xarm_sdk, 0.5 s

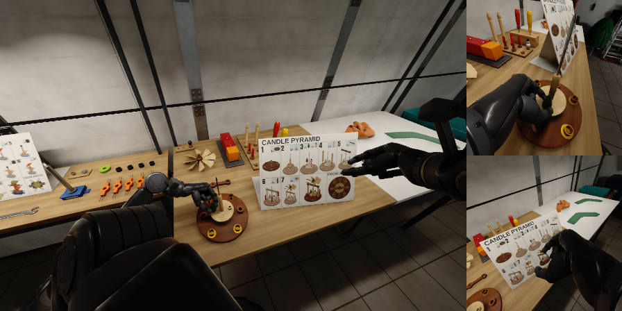R 460 48 335, 1 64 -77, 100 -1 0, 21, tips 15 21 124, 15 72 126, 6 44 75, -10 40 66, -21 39 59. L 239 352 75, 8 -67 -74, -99 -11 -1, 10, tips 17 -29 124, 16 -62 125, 7 -45 63, -11 -43 56, -22 -42 51. Base. Head 44 39. Camera 57 61 602, 55 54 -64, 70 -72 -1
right.set_servo_cartesian([459.8, 47.6, 334.6, 179.9, -39.9, 89.7])
right.set_gripper_position(190)
right.move_thumb(15.0, 21.1, 124.2)
right.move_index(15.5, 71.5, 125.7)
right.move_middle(6.3, 43.5, 74.6)
right.move_ring(-9.7, 40.1, 66.5)
right.move_little(-21.4, 39.2, 59.2)
left.set_servo_cartesian([239.0, 352.3, 75.0, -179.5, -42.1, -83.8])
left.set_gripper_position(86)
left.move_thumb(16.9, -28.5, 123.9)
left.move_index(15.5, -62.0, 125.4)
left.move_middle(6.8, -44.5, 63.0)
left.move_ring(-10.5, -42.5, 56.1)
left.move_little(-22.0, -41.8, 50.9)
base.move(0.0, 0.0, 0.0)
head.move(44.0, 39.0)

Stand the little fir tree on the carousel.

right.set_servo_cartesian([460.1, 47.9, 334.6, 179.9, -39.9, 89.7])
right.set_gripper_position(194)
right.move_thumb(14.9, 21.2, 124.2)
right.move_index(15.3, 71.7, 125.7)
right.move_middle(6.3, 43.8, 74.4)
right.move_ring(-9.5, 40.3, 66.1)
right.move_little(-21.2, 39.2, 59.1)
left.set_servo_cartesian([239.2, 351.8, 76.5, -179.7, -42.1, -83.7])
left.set_gripper_position(145)
left.move_thumb(17.1, -22.8, 124.0)
left.move_index(15.9, -68.2, 125.4)
left.move_middle(6.8, -44.5, 64.0)
left.move_ring(-10.7, -42.7, 55.8)
left.move_little(-21.6, -41.8, 50.8)
